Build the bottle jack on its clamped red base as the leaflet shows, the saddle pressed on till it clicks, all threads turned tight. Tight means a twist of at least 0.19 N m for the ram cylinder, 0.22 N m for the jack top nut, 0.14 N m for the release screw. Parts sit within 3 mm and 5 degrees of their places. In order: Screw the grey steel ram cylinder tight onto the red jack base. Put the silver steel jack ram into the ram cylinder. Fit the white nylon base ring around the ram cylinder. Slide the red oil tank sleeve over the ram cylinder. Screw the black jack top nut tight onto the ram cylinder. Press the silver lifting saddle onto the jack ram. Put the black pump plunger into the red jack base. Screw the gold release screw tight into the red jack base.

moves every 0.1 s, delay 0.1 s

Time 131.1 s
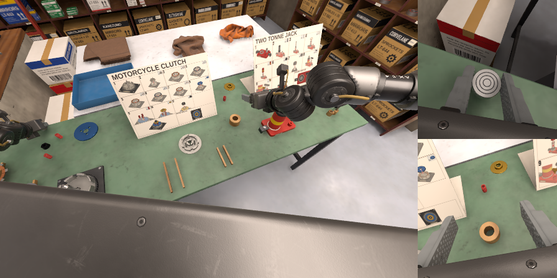C560 R543611364476559577596500529079e624555305 L294658360464568564587501549033e352569280

R507499498500501500500 L548464492500508499500
R521500497500504500500 L557468491500510499500
R538500495500508500500 L561471491500511499500
R553500493500512500500 L564472491500511500500
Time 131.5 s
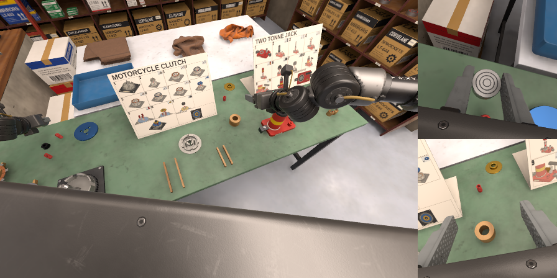C560 R551611363480559579597500524079e629555301 L316645356472568567592501538033e344557262

R561500492500513500500 L564471491500511500500
R564500491500514500500e531495467 L563472490500511499500
R564501491500514500500e529494464 L563473490500511499500
R563500491500514500500 L562473490500511500500
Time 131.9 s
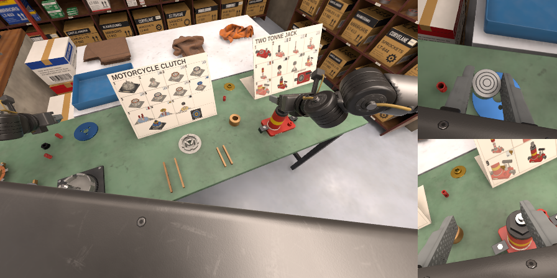C560 R576611359495558581600501505079e641553288 L341634353482568571597501524033e342553250

R564500491500514500500 L563473490500511500500
R565500490500514500500 L564473490500510499500
R565501490500514499500 L565474491500510499500
R564501491500514499500 L565478494500511500500
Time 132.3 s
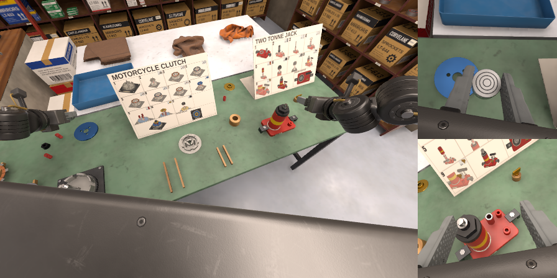C560 R602611356511559580599500486079e651554271 L367623348492568573599500510033e342552246

R558500492500513500500e514497467 L565483497500511500500
R548500493500511500500 L568488500500511499500
R535499495500508500500 L569492503500512499500
R518500497 L568497505500512500500
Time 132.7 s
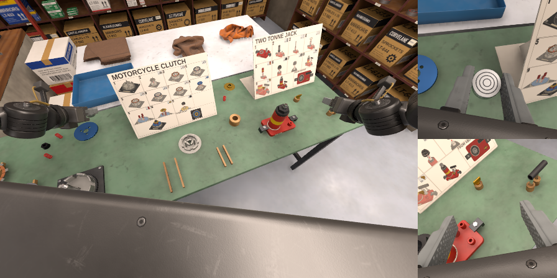C560 R623611353524559578596500471079e656553260 L394617348504568573600500494033e343553258

L569499507500511500500
L569500507499511500500e521500566
L569500507499511500500e529498569
L569499507500512500500e535497566
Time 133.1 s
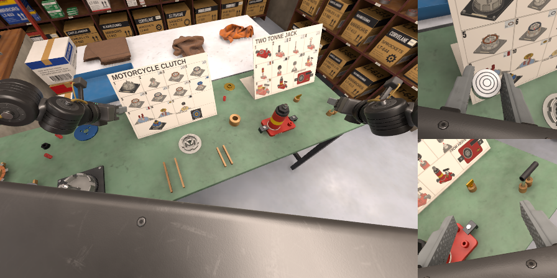C560 R624611353524559577595500470079e657553259 L422618351515568571598500479033e351554283

L570500507500512500500e541497567
L567499507500511500500e545495563
L567499506500511500500e551494558
L568500506500511500500e555495553
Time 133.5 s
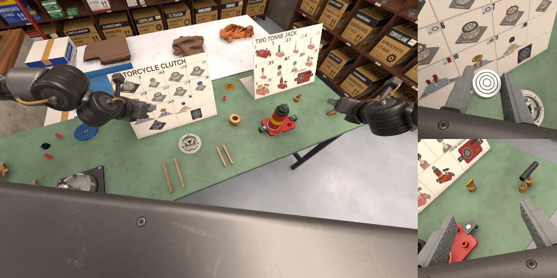C560 R624611353524559577595500470079e656553259 L450617354527568568593500463033e369552310

L568500506500511500500e556496546
L568499506500511500500e556499539
L567499505500511500500e554500533
L567499505500511499500e552502526
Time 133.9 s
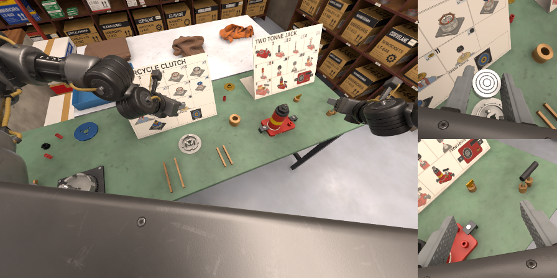C560 R624612353524559577595500470079e656553259 L478618357537569563586501449033e392551327

L567498506500511499500e550503521
L568499506500512500500e550504518
L568499506500512500500e549504515
L568500505500511499500
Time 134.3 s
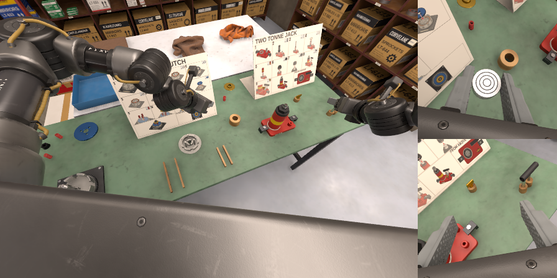C560 R624611353524559577595500470079e656553259 L506617360546569556576501436033e414552335

L567499505500511499500
L567499505501511499500
L567498506501511500500
L567499506500511500500e552501501
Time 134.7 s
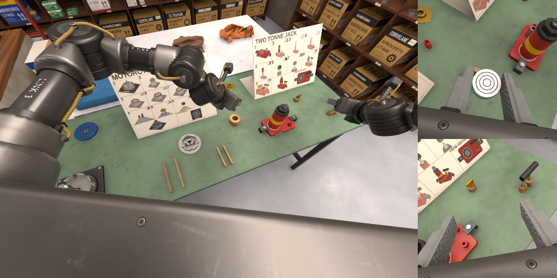C560 R624611353524559577595500470079e656553259 L534617362555569548566500425033e435555337

L568499506500512499500
L566499506501511499500
L566499506501511499500
L566499506500511500500
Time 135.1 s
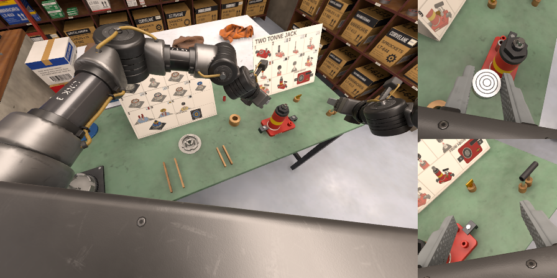C560 R624612353524559577595500470079e656553259 L562618364562568539553500415033e457556335

L561502506500511500500
L548509505501508499500
L531512504501505499500
L513508503
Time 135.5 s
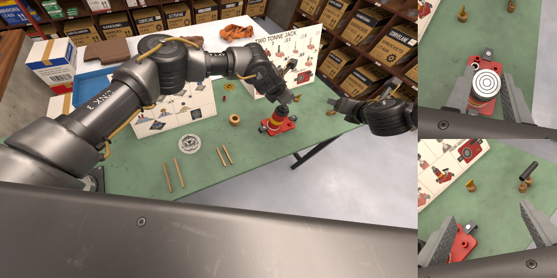C560 R624612353524559577595500470079e656553259 L582621366566569531542500409033e477559328

hold
hold
hold
hold
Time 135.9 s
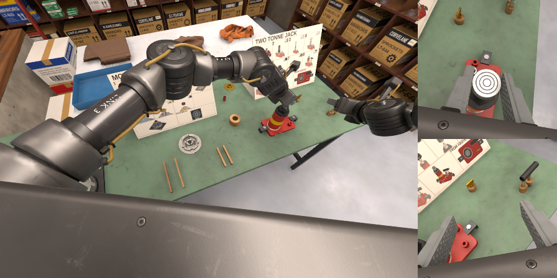C560 R624611353524559577595500470079e656553259 L583621367566568531542500409033e479560327

hold
hold
L499500500
hold
hold
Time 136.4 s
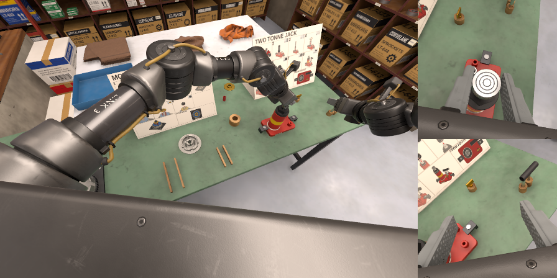C560 R624612353524559577595500470079e656553259 L583622367566568531542500409033e479560327

hold
L502504500
L503509500
L502511499
L500509500
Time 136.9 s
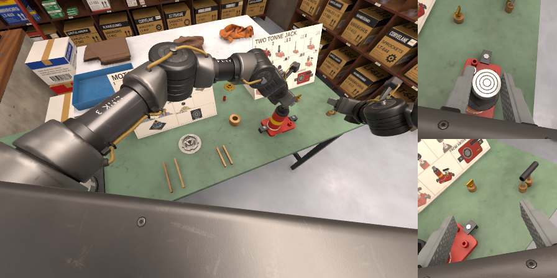C560 R624612353524559577595500470079e656553259 L584624367566568531542500409033e480562326

L500508500
L500508500
L500508500
L499509500
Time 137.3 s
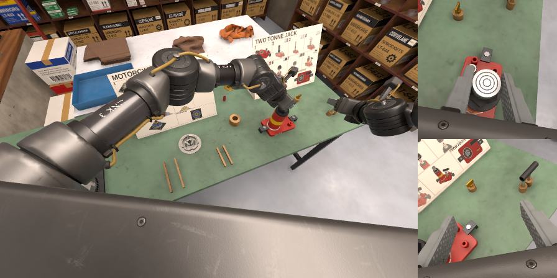C560 R624611353524559577595500470079e656553259 L584627367567568531542500409033e481564326

L499512500
L499514500
hold
hold
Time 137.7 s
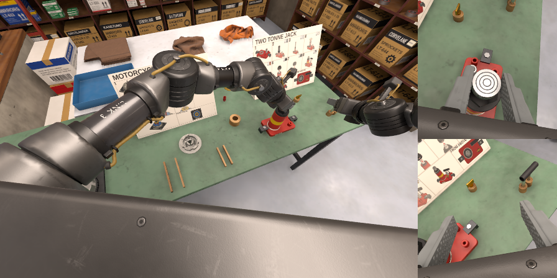C560 R624611353524558577595500470079e657553259 L585628367568567532542500409033e481565327

L500507501
L500501501
L500495501
L500491500
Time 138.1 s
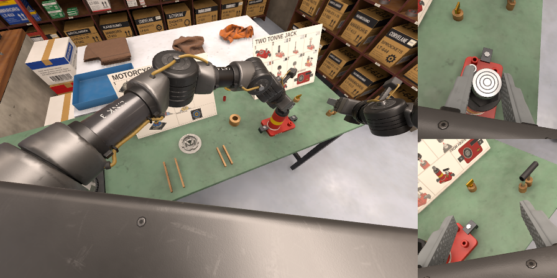C560 R624612353524559577595500470079e656553259 L584628367567568531542500409033e480564326

L499490499
L499492499
L499496500
hold
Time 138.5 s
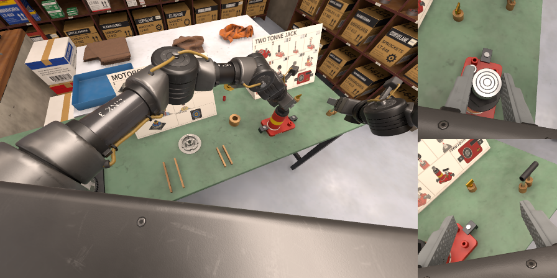C560 R624611353524559577595500470079e656553259 L584626367566568531542500409033e480563326

hold
hold
L499500499
L499502499
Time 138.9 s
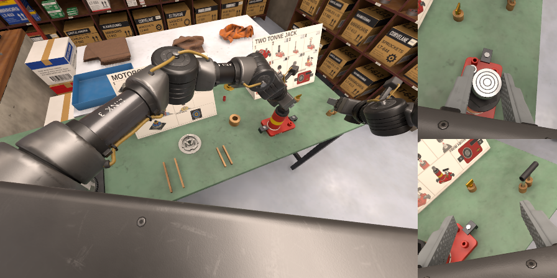C560 R624612353524559577595500470079e656553259 L584626367566568531542500409033e480563326

L499504499
L500503500
hold
L499499499501500500521
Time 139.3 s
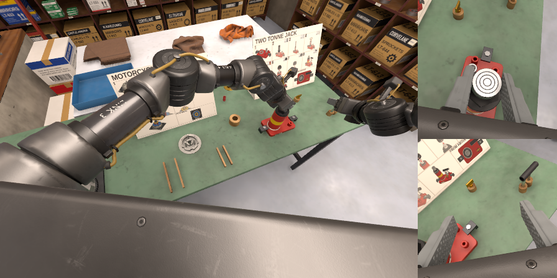C560 R624612353524559577595500470079e656553258 L584628367566568531542500409033e481564325

hold
hold
hold
hold
